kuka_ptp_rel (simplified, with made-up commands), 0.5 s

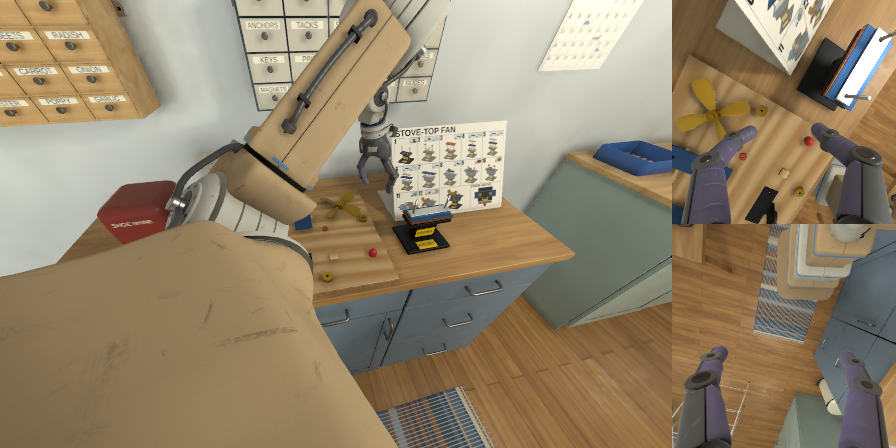R joints 134 27 -94 120 -83 41 94, 295 -181 255, 0 0 -100, 0 100 0, 126, tips 0 -74 146, 0 74 147. L joints 130 10 116 89 62 29 -79, 394 528 172, 18 -5 -98, 32 -94 11, 63, tips 0 40 146, 0 -39 147. Torso joints 540. Base. Head 65 42. Camera 54 77 521, 31 67 -67, 91 -42 0

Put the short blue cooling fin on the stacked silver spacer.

R: PTP_REL {A1 0.22, A2 -0.02, A3 -0.01, A4 -0.27, A5 -0.17, A6 0.24, A7 -0.30}
L: PTP_REL {A1 1.26, A2 13.49, A3 -9.27, A4 3.98, A5 -4.33, A6 -0.98, A7 -0.97}
L: GRIP(63.2)
SET_torso({t1 -1.6})
